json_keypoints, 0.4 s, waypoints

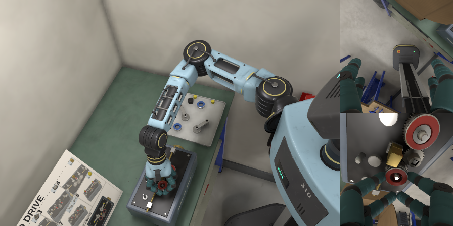R 445 -183 997, 8 37 -93, -98 20 0, 31, tips 18 -23 131, 19 24 130, -19 8 126, -19 -7 126. L 378 162 1217, 0 0 -100, 0 -100 0, 112, tips 19 66 131, 19 -66 131, -19 -66 131, -19 66 131. Base. Camera 419 207 1978, -7 -57 -82, -96 25 -10
{"right": {"points": [435.6, -226.8, 1107.9, 469.7, -187.9, 996.7, 419.9, -177.6, 996.6], "thumb": [18.3, -23.2, 130.9], "index": [18.6, 23.9, 130.4], "middle": [-18.6, 8.4, 126.3], "ring": [-18.6, -7.2, 126.0]}, "left": {"points": [378.5, 162.3, 1337.3, 378.5, 96.3, 1217.3, 378.4, 228.0, 1217.2], "thumb": [18.6, 66.1, 131.0], "index": [18.6, -66.1, 131.0], "middle": [-18.6, -66.1, 131.0], "ring": [-18.6, 66.2, 131.0]}, "base": [0.0, 0.0, 0.000]}

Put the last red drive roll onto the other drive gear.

{"right": {"points": [435.7, -225.3, 1107.6, 462.5, -184.9, 996.3, 427.3, -177.6, 996.3], "thumb": [18.4, -12.1, 127.0], "index": [18.6, 6.5, 124.9], "middle": [-18.6, 8.4, 126.5], "ring": [-18.6, -6.9, 125.3]}, "left": {"points": [378.7, 162.4, 1337.2, 378.8, 96.4, 1217.3, 378.6, 228.1, 1217.1]}, "base": [0.1, 0.0, 0.000]}
